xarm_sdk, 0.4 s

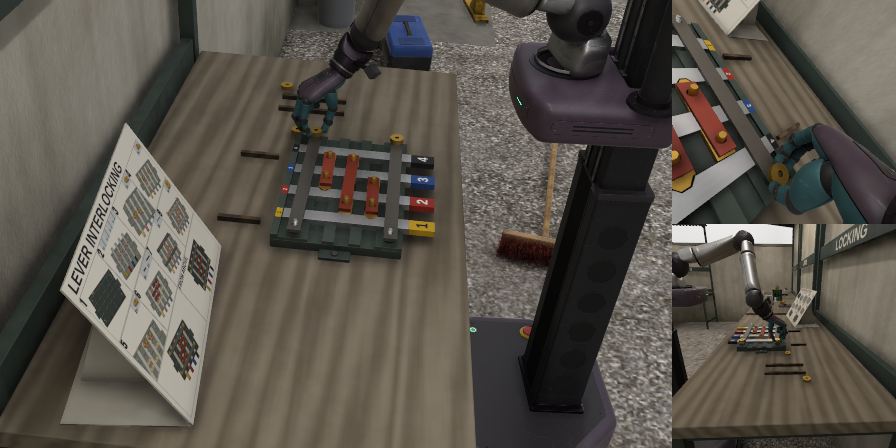R 536 -122 60, 0 0 -100, 93 36 0, 21, tips 16 29 124, 24 65 125, 6 64 125, -10 42 56, -22 41 51. Base. Camera 513 1410 951, -2 -80 -60, -100 -2 5
arm.set_servo_cartesian([536.1, -121.9, 59.9, 179.8, 0.0, 111.3])
arm.set_gripper_position(183)
arm.move_thumb(16.3, 28.6, 124.3)
arm.move_index(24.2, 64.5, 124.7)
arm.move_middle(5.6, 64.0, 125.0)
arm.move_ring(-9.8, 41.9, 56.1)
arm.move_little(-21.6, 41.4, 51.1)
base.move(0.0, 0.0, 0.0)

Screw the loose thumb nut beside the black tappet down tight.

arm.set_servo_cartesian([537.4, -121.8, 61.1, 179.6, -0.2, 54.1])
arm.set_gripper_position(52)
arm.move_thumb(16.1, 51.4, 116.3)
arm.move_index(22.2, 55.1, 121.8)
arm.move_middle(5.6, 55.9, 121.0)
arm.move_ring(-9.9, 42.1, 55.9)
arm.move_little(-20.8, 40.5, 51.8)
